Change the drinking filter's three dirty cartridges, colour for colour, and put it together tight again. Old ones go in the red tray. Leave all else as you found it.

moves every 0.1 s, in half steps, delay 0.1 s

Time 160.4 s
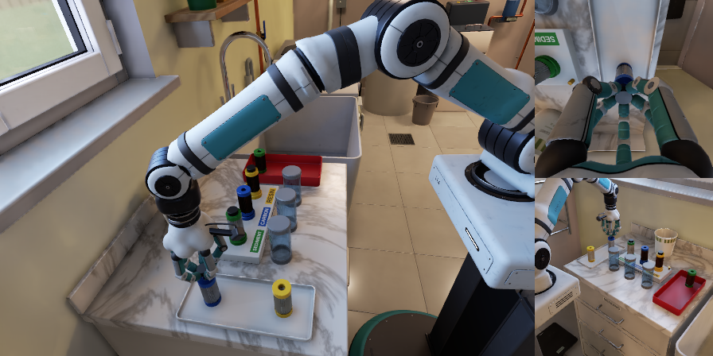C536 R457630351500600500409500458022t500480646i519493646m512515646r489515647l482494646e549524365

hold
R502500502
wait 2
R502500502t500505497i493502497m495494496r505493496l507503497
Rt500501500i499500500m500499500r500499500l501500500
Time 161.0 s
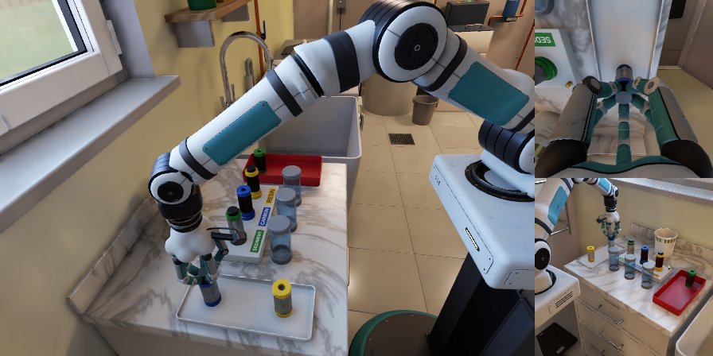C536 R457632351500600500409500458022t500480646i519493646m512514645r489515647l482493646e548524365

Rt500499500i501500500m500501500r500501500l499500500
Rm500501500r500501500
Rt500499499i501500499m500501499r500501499l499500499
R504496502m501501499r499501499
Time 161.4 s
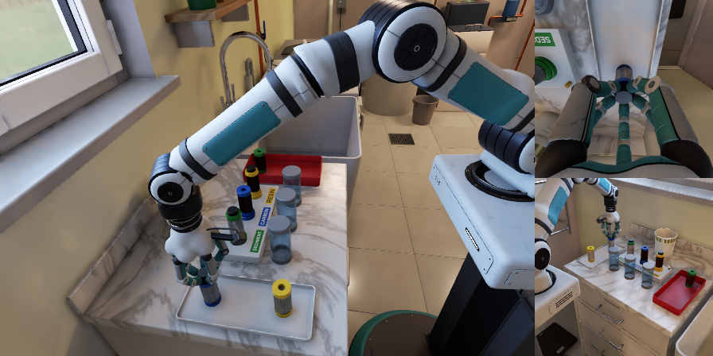C536 R457632351500600500409500458026t500478646i520493646m513516646r488517647l480493646e548525365

R504494502t500495500i505498500m503504500r497504500l495498500
R502488502t500491501i509498501m505508501r493509500l492498501
R502476502t500489501i511497501m506510501r492510500l489497501
R502462502t500488501i512497501m507511501r492510500l488497501
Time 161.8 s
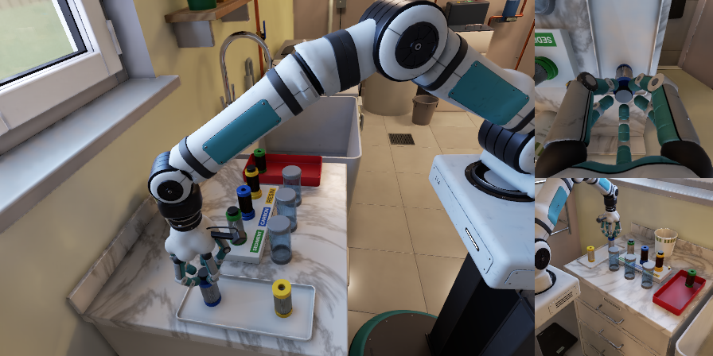C536 R457630351500600500409500458043t500470647i528491646m517523646r483524647l473491647e549523365

R506442510i509497500m506508500r494508500l490497500
R508428520t500495500
R512428540m502503500
R518440560
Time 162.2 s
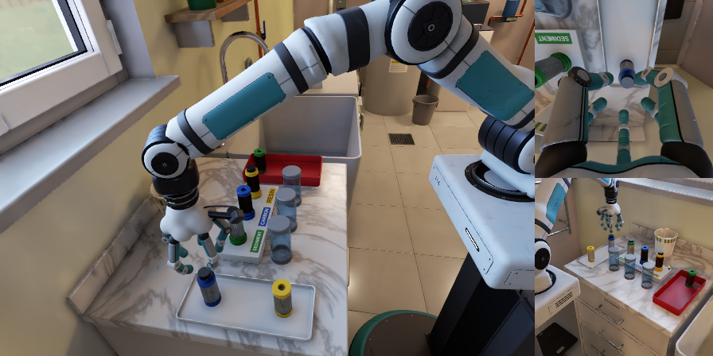C536 R458618353500600500409500458060t500462647i536488647m523530646r477531647l464488647e552519366

R523464576
R525486584
R527502592
R527508596
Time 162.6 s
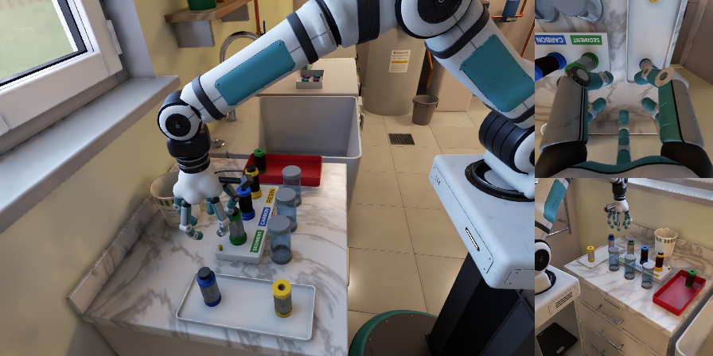C536 R463612370500600500409500458062t500461647i537488646m523531646r477532647l463488647e558512373

R529512598
R529512598
R529512598
R529512598
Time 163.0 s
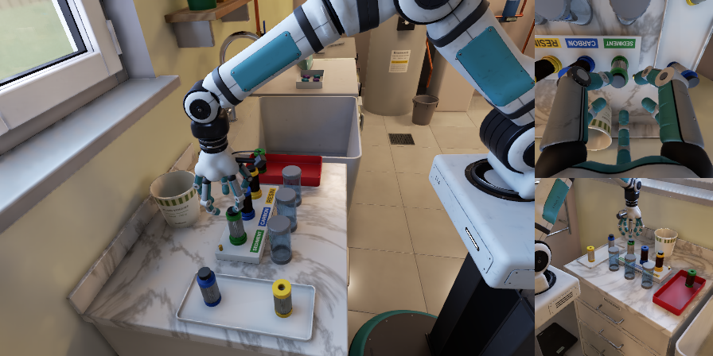C536 R469615392500600500409500458062t500461647i537488646m523531646r477532647l463488647e561509381

R529512594
R525510586
R520508566
R514506542
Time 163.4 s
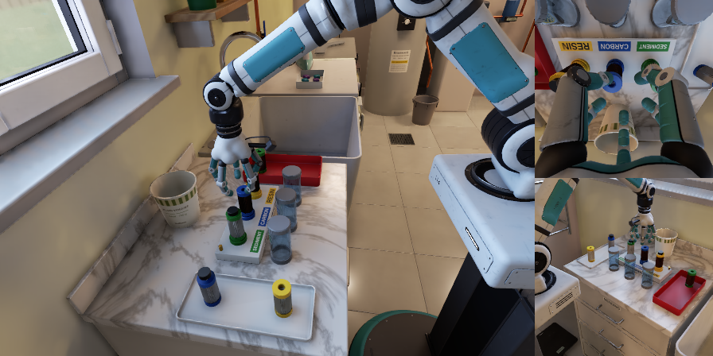C536 R475618412500600500409500458062t500461647i537488646m523531646r477532647l463488647e563509391

R508502520
hold
hold
hold
